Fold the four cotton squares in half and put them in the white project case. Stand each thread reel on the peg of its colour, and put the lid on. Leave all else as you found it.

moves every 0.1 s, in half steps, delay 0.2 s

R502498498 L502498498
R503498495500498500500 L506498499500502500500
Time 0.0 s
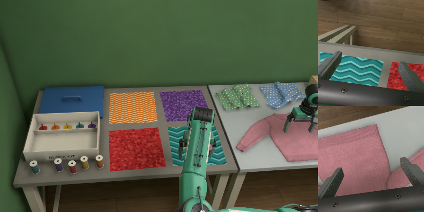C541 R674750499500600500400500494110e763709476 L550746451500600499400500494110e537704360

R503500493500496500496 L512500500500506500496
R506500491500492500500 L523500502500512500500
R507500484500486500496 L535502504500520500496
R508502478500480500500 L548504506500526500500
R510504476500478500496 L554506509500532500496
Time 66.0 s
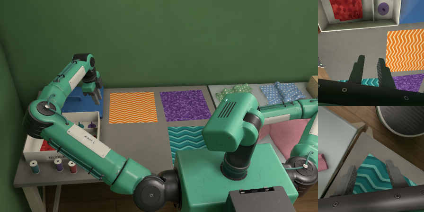C541 R593769475500600500435500424056e685702485 L444731513522597505512492599025e419669420

L506494432499484474500e471528430
L508496433499482474500e473534428
L509500435497482474500e475540429
L507504438496482476500e478546435
L508506444494480479500e483546438
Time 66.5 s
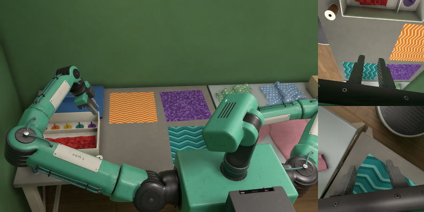C541 R593769475500600500435500424056e685702485 L444730495544589510494491599025e411676398

L509510450492480479500e487548448
L510514455490480479500e488554457
L511518461489480482500e491552461
L516522465487480484500e494550467
L521522470487482482500e495556474
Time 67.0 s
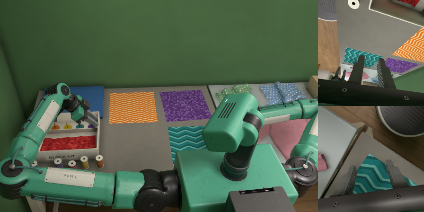C541 R593769475500600500435500424056e685702485 L447733481559579515473501596025e406692381

L528524477487484482500e497558482
L533524482485486484500e497560492
L538524485483488485500e499558504
L543526488481488487500e501558508
L548522494482490489500e503560516
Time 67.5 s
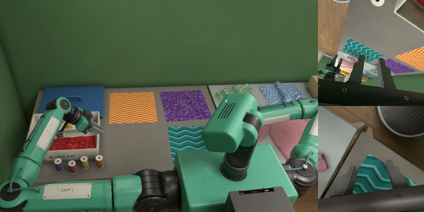C541 R593769475500600500435500424056e685702485 L454740475569571515460520589025e404710375

L555520498482492491500e505562528
L562518503482494491500e505560538
L566512505482498493500e506556546
L570508506483500495500e510554555
L574504507483500497500e513548563
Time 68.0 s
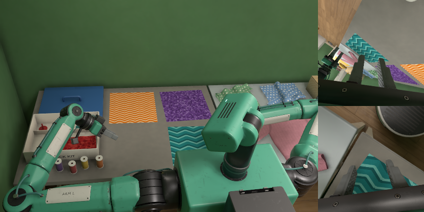C541 R593770475500600500435500424056e685702485 L469747476575566508456539581025e405725381

L576502507484500501500e514538567
L578500506486502502500e515528571
L580496504487504504500e515520574
L580492502487504508500e518512578
L577490500488506510500e518500580
